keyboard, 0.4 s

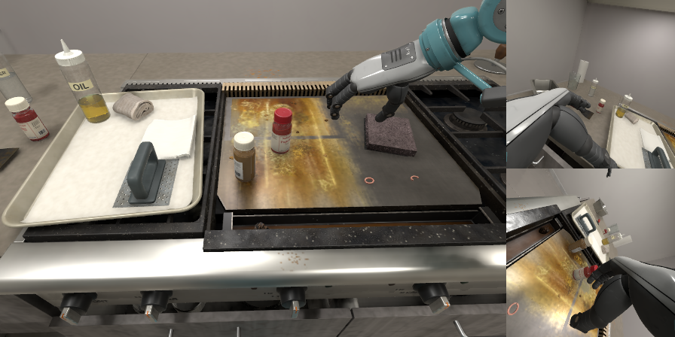R 184 252 397, 2 93 37, -99 -4 14, 62, tips 15 6 124, 21 83 125, 4 82 125. L -453 144 110, 58 52 63, 73 2 -68, 96, tips 15 12 123, 21 -106 124, 4 -106 125. Camera 378, 0 70 71, 100 0 0

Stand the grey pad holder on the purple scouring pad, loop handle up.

R> a83 r22 s31 q5 x14 thumb 0 2 0 index 0 -2 0 middle 0 -1 0
